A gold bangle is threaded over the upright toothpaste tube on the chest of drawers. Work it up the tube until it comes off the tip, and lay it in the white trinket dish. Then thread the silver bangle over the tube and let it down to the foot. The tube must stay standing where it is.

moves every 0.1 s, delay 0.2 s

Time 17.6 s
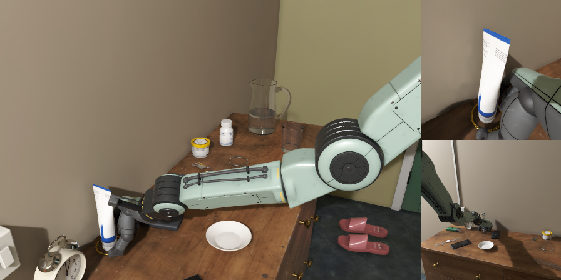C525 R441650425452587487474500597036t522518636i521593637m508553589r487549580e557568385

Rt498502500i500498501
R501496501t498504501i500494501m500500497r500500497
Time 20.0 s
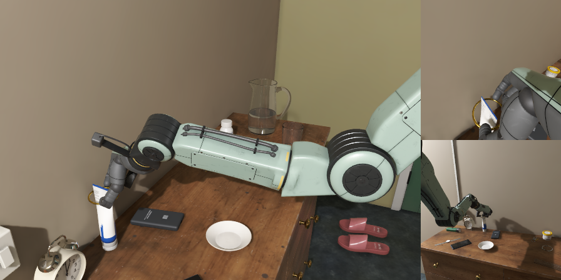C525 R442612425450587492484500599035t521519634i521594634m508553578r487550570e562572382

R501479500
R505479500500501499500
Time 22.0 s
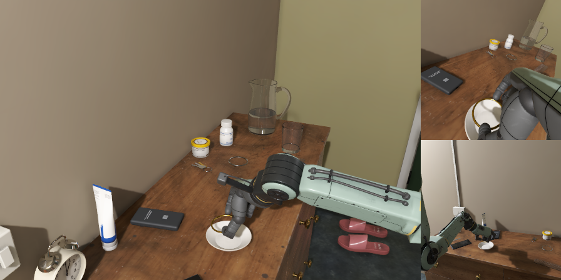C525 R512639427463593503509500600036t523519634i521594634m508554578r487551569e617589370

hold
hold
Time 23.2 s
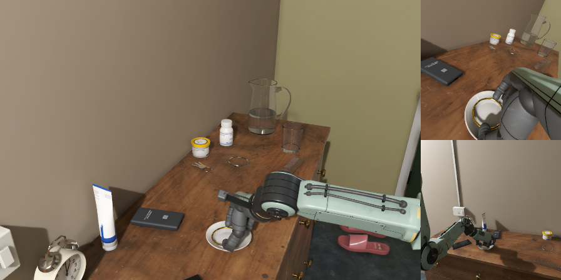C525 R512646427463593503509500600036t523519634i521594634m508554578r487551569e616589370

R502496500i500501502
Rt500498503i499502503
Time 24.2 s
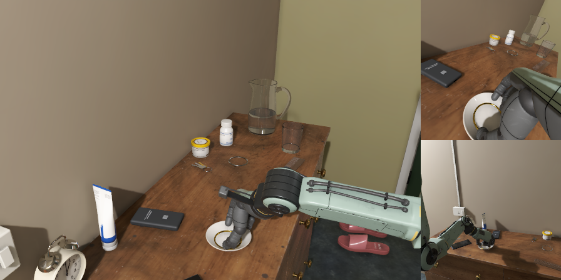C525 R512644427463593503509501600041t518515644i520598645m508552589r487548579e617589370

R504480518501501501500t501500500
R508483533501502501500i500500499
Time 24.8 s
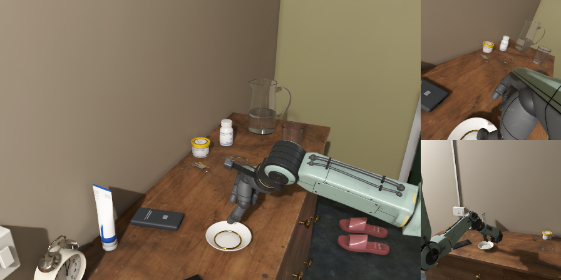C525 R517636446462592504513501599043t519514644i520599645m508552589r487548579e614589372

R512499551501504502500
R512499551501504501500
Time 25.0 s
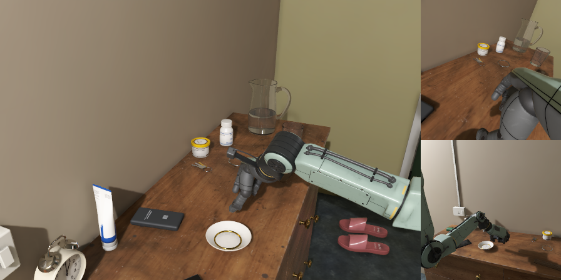C525 R520636460460592506516501599043t520514644i520599645m508552589r487548579e611589374

R512500552501504501500
R511500552501504501500
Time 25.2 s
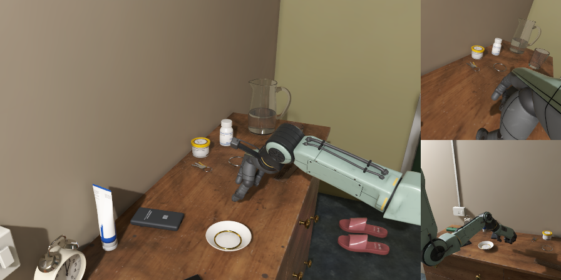C525 R522635469460591507518501598043t520514644i520599645m508552589r487548579e608589378

R511499551501504501500
R512499551502504501500
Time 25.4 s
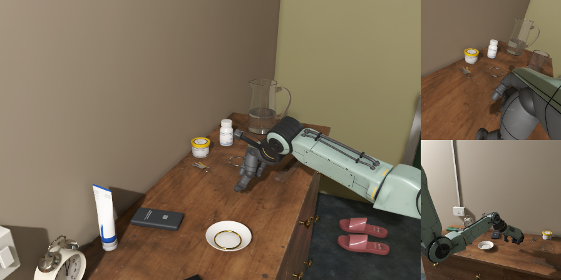C525 R524635481459591508521501598043t520514644i520599645m508552589r487548579e605588383

R512499551501504501500
R512499551501505501500
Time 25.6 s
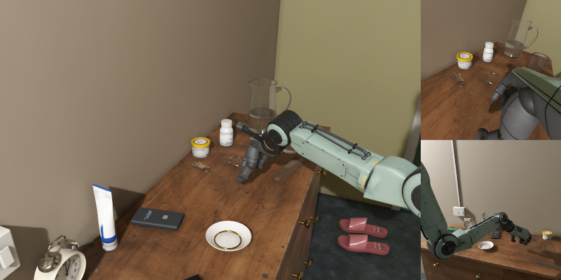C525 R527635492458590510524500597043t520514644i520599645m508552589r487548579e602586389

R511499551501505501500
R511500551501504501500
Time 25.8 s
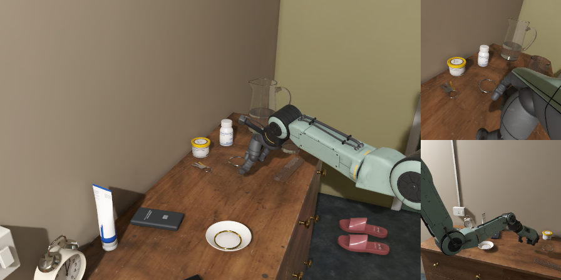C525 R530635504458590511527501596043t520514644i520599645m508552589r487548579e599584396

R510501550501503501500
R508503545501503500500
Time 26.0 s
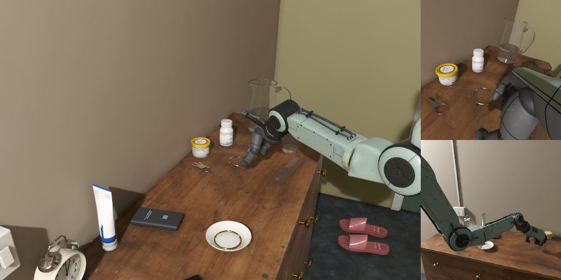C525 R533635518457589513530501595043t520514644i520599645m508552589r487548579e596581404

R502509530501503500500
R496514515
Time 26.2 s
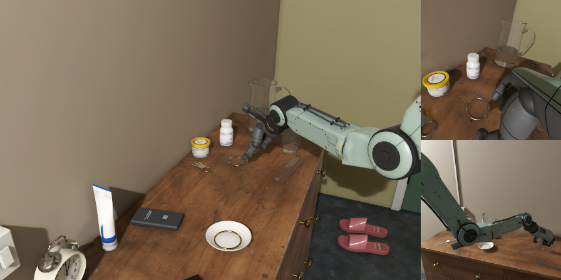C525 R534636526457589514531501595043t520514644i520599645m508552589r487548579e594577413

R495510505
R497503500
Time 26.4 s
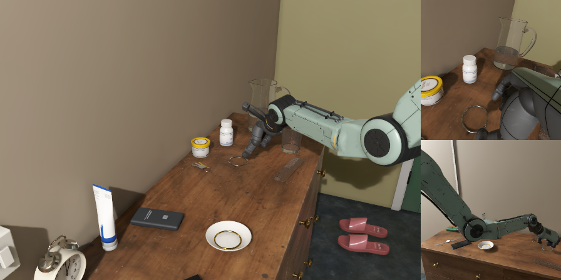C525 R534639530457589514532501595043t520514644i520599645m508552589r487548579e592574417

hold
hold
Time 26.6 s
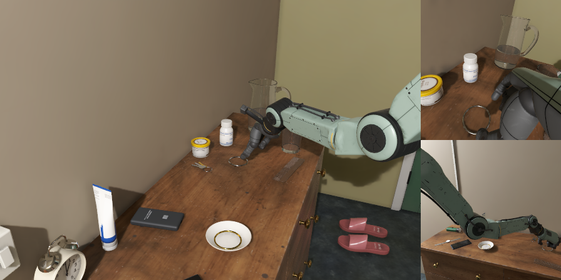C525 R533640530457589515533500595043t520514644i520599645m508552589r487548579e592574417

R494507502500501500500
R489514504
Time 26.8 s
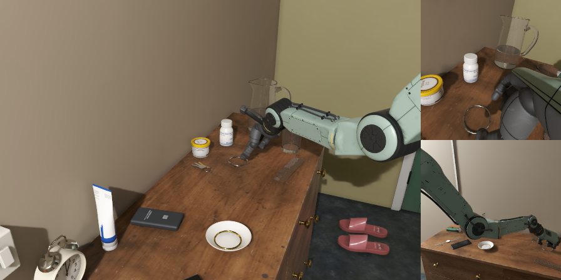C525 R533640530457589515533500594043t520514644i520599645m508552589r487548579e592574417

R488517505500501500500
R489517504
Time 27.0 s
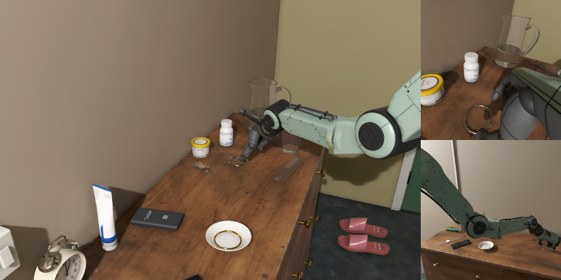C525 R530644531457589515534500594043t520514644i520599645m508552589r487548579e590572420

R492515502500501500500
R496510501
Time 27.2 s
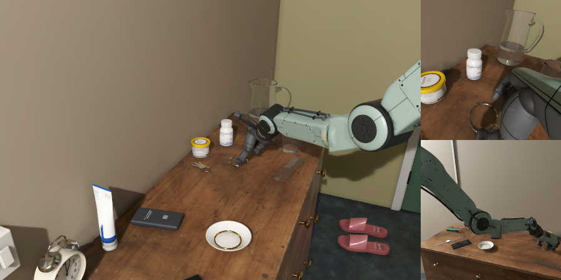C525 R528647532457589515534500594043t520514644i520599645m508552589r487548579e587569423

R499505500t498500500
hold
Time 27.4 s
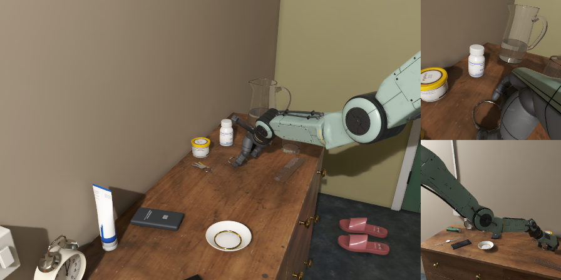C525 R527648532457589515534500594043t520513644i520599645m508552589r487548579e585567425

Rt497500500i500499500
Rt496500500
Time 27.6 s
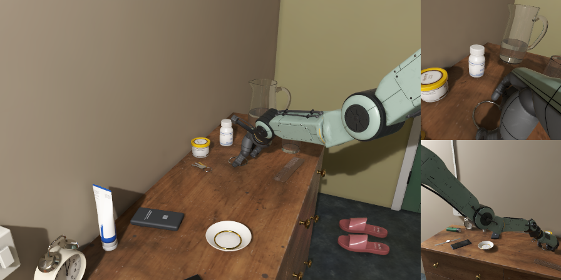C525 R527648532457589515534500594043t520514644i520599645m508552589r487548579e585566425

Rt499502497i500497497
R500506499t501505491i501494491
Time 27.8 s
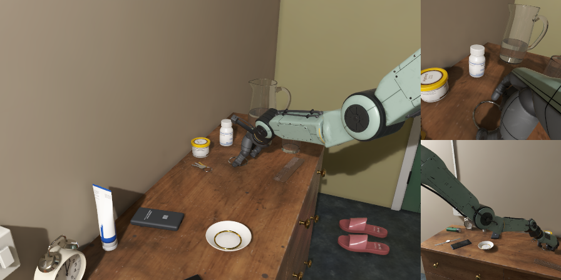C525 R527648532457589515534501594043t520514644i520599645m508552589r487548579e585566425

R499508500
R499507501t500505492i501496492
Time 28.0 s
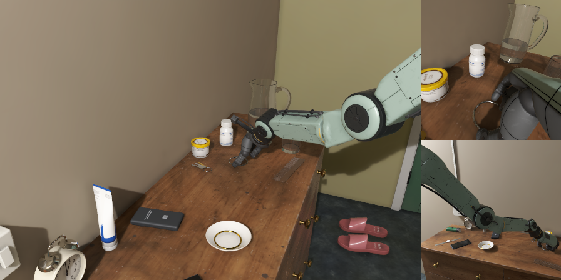C525 R527650532457589515535501594037t521517638i520594639m508552589r487548579e585566426

R499504501t500504493i501497495
Rt499503501i500497501
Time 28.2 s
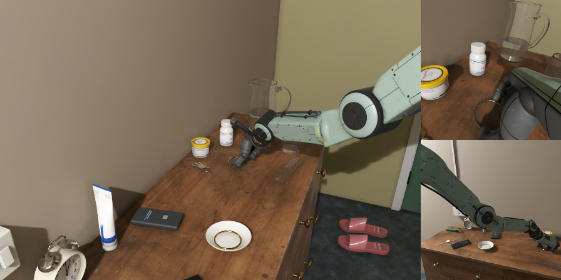C525 R526651532457589515535501594036t522518634i521594635m508552589r487548579e584565427

R500500500t498504502i500494502m500500496r500500496
R500496500
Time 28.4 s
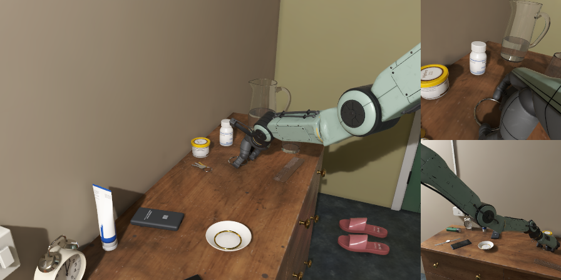C525 R526651532457589515535500594036t522518633i521595634m508552589r487548579e583564427

R500493499t500505499i501493498
R500489500m500500496r500500497
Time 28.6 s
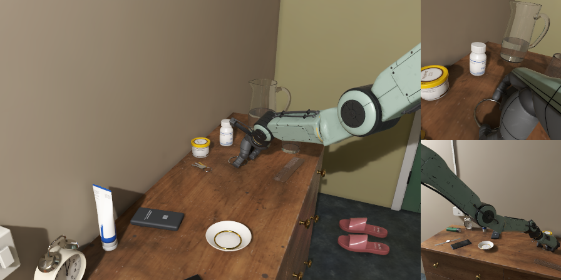C525 R527650532457589516535500594036t521518636i520594637m508552586r487549576e584565427

R500486500
R500487500t500506498i501495498m500500496r500500497
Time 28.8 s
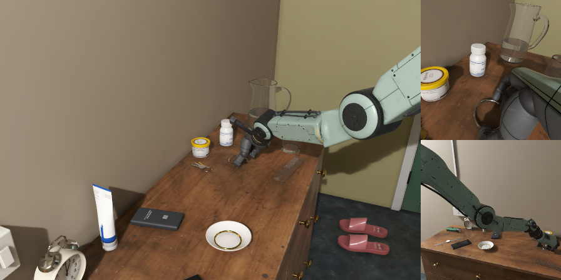C525 R526647532458589515535500594035t521518635i521593636m508552584r487549575e585566425

R500488500m500500496r500501497
hold
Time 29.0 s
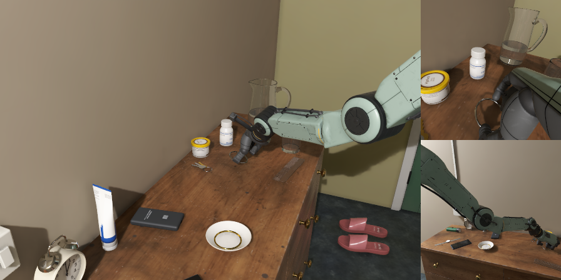C525 R526644532457589516535500594035t521519635i521594635m508552582r487549573e585568424

hold
R500500500t500504499m500501498r500501498
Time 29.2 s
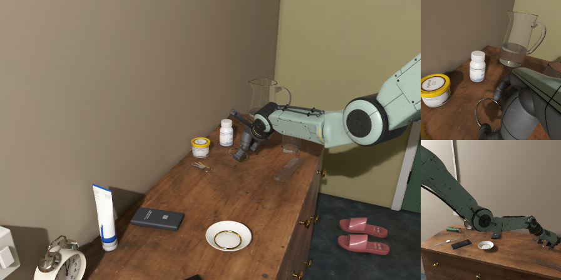C525 R527643532457589516535500594035t521519635i521594635m508552580r487549571e586568423

R500499500
R500498499
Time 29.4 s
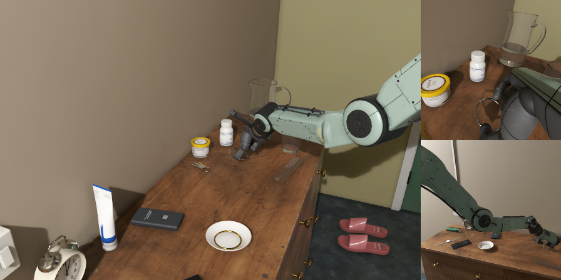C525 R526643532457589516535500594035t521519635i521594635m508553578r487550570e586568423

R499491499
R496482496500499500500
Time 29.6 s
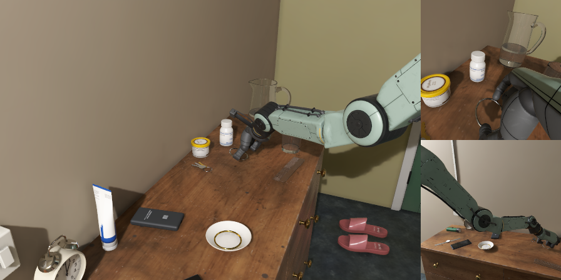C525 R527643532457589516535500594036t521519635i521594635m508553578r487550570e586569423

R488477486500498499500
R480476474500497499500
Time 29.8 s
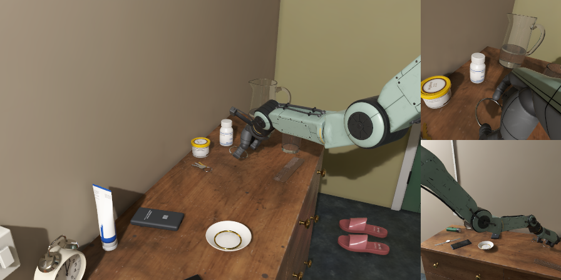C525 R525638531457589515534500594036t521519635i521594635m508553578r487550570e587570421

R473479467500496498500
R470483463500495498500
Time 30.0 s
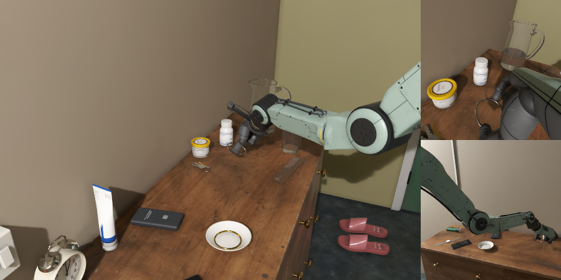C525 R520633524458590514532500595036t521519635i521594635m508553578r487550570e587573416

R469485462500494498500
R469486462499495499500
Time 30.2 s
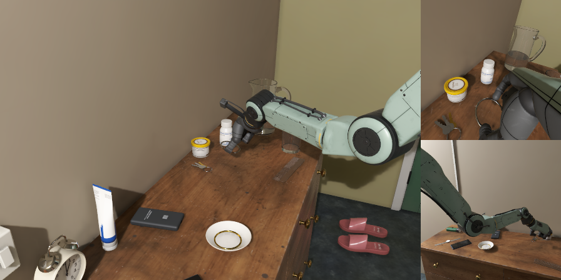C525 R513629516459590513528499596036t521519635i521594635m508553578r487550570e586575412

R469486462499495499500
R469485462499494498500
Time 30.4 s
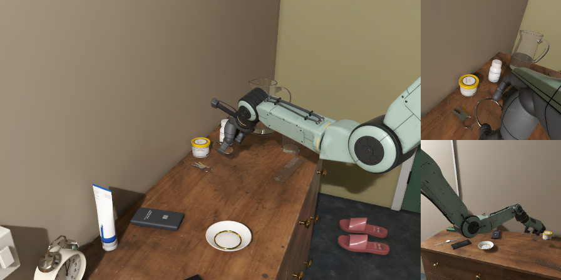C525 R508627509459591512525499597036t521519635i521594635m508553578r487550570e584576407

R469485462499495498500
R469485462499495498500
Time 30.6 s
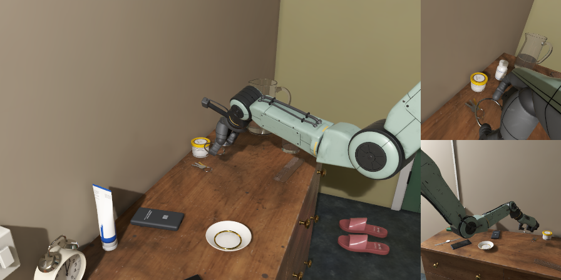C525 R500622499461591509520499598036t521519635i521594635m508553578r487550570e583577404

R469485462500495498500
R469485463500495499500
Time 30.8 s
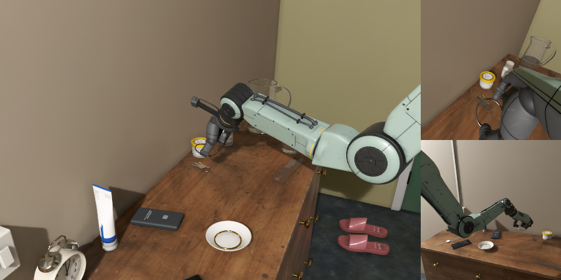C525 R495620492461592508518499598036t521519635i521594635m508553578r487550570e580577401

R469485463499494499500
R470485462499494498500
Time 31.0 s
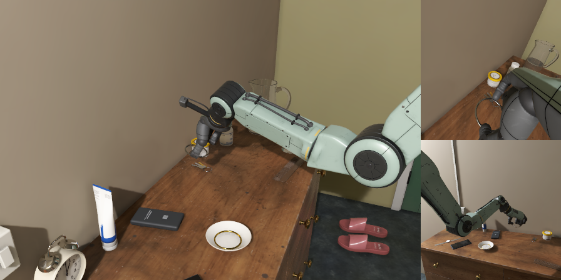C525 R488616484462592507514498599036t521519635i521594635m508553578r487550570e578577398

R470485462499495498500
R469485463499495498500
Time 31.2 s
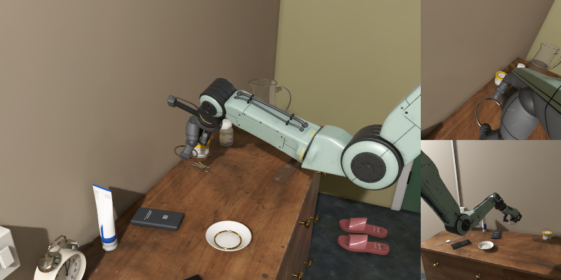C525 R479612473464593505509498600036t521519635i521594635m508553578r487550570e575576396

R469484463499495498500
R470485462500495498500
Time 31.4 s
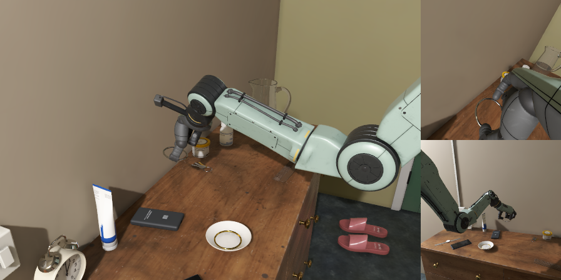C525 R474610467465593504506498600036t521519635i521594635m508553578r487550570e571575394

R470485462500495499500
R470486462499495499500
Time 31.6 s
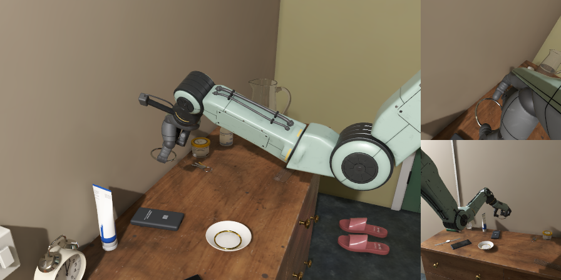C525 R467606458466594502502498600036t521519635i521594635m508553578r487550570e567573392

R469487463499494498500
R470490464499494498500
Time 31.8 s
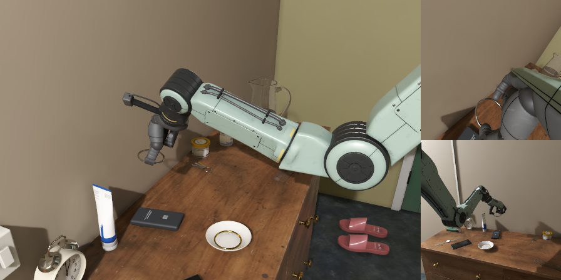C525 R461603450467594501499499600036t521519635i521594635m508553578r487550570e563571390

R471493465499493498500
R473497466500492497500
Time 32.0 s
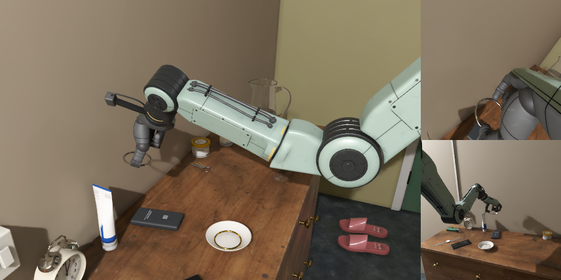C525 R454601441468595499494499600036t521519635i521594635m508553578r487550570e558568388

R474500468500493497500
R476504471499493498500
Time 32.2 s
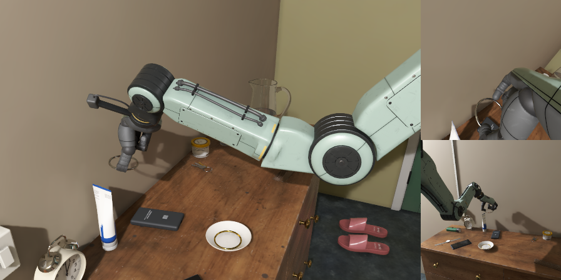C525 R448600434471596497488499599036t521519635i521594635m508553578r487550570e554565385

R485509481499495499500
R494513492
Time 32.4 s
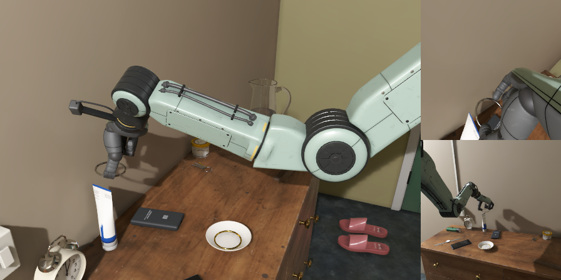C525 R441602426473596495482500598036t521519635i521594635m508553578r487550570e550563383

R499509499
hold
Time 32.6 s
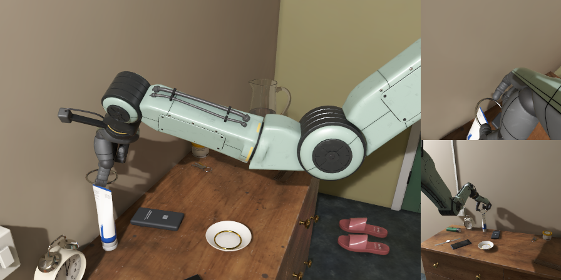C525 R441605425474596495481500598036t521519635i521594635m508553578r487550570e549562383

R500500500
hold
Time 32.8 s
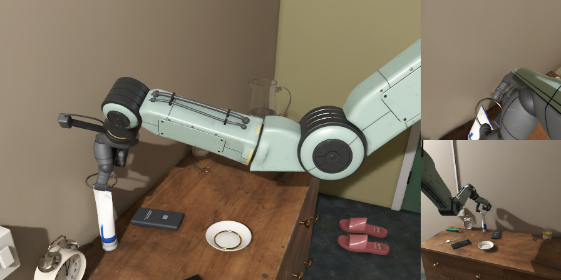C525 R441605425473596495481500598036t521519635i521594635m508553578r487550570e549562383

R500501500
R500503500500500499500
